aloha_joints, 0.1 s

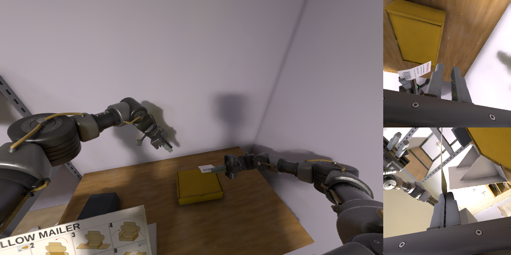R joints 48 55 -77 82 -15 67 -19, 491 -231 1019, -6 100 6, -44 3 -90, 0. L joints 96 1 -106 54 -55 33 58, 642 -42 1075, -5 -49 -87, 99 -11 0, 15. Torso joints 834. Base. Camera 140 -23 1548, 79 -22 -57, -26 -97 0
[1.682, 0.019, -1.845, 0.945, -0.967, 0.571, 1.007, 0.14, 0.846, 0.955, -1.352, 1.437, -0.265, 1.166, -0.331, 0.00, 0.834, 0.000, 0.000, 0.000]

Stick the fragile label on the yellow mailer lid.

[1.652, 0.023, -1.822, 0.974, -0.944, 0.528, 1.022, 0.14, 0.834, 0.937, -1.362, 1.405, -0.257, 1.185, -0.349, 0.00, 0.834, 0.000, 0.000, 0.000]
